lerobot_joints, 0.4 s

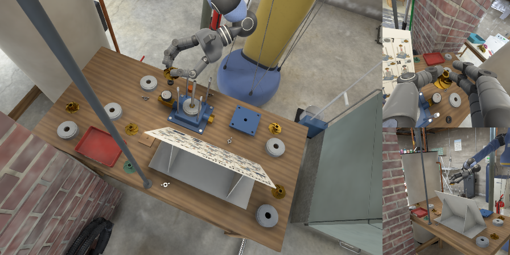R joints 56 19 -62 89 -55 -102 -157, 982 -110 303, 75 -51 -41, -40 -85 34, 15, tips 0 -18 175, 15 23 178, -15 16 179. Torso joints 881. Base. Camera 1378 186 900, -37 -19 -91, -55 83 6
{"j1.pos": 56.1, "j2.pos": 19.4, "j3.pos": -62.4, "j4.pos": 88.8, "j5.pos": -54.7, "j6.pos": -101.9, "j7.pos": -156.6, "grip.pos": 10, "thumb_x.pos": 0.0, "thumb_y.pos": -17.5, "thumb_z.pos": 175.1, "index_x.pos": 15.2, "index_y.pos": 23.4, "index_z.pos": 178.2, "middle_x.pos": -15.2, "middle_y.pos": 16.2, "middle_z.pos": 178.9, "t1.pos": 880.6, "forward.pos": 0.0, "left.pos": 0.0, "turn_left.pos": 0.0}

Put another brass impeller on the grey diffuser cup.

{"j1.pos": 54.1, "j2.pos": 13.5, "j3.pos": -62.0, "j4.pos": 87.8, "j5.pos": -52.9, "j6.pos": -108.7, "j7.pos": -157.7, "grip.pos": 0, "thumb_x.pos": 0.0, "thumb_y.pos": -11.1, "thumb_z.pos": 172.9, "index_x.pos": 15.2, "index_y.pos": 23.4, "index_z.pos": 177.9, "middle_x.pos": -15.2, "middle_y.pos": 4.1, "middle_z.pos": 174.1, "t1.pos": 880.3, "forward.pos": 0.0, "left.pos": 0.0, "turn_left.pos": 0.0}
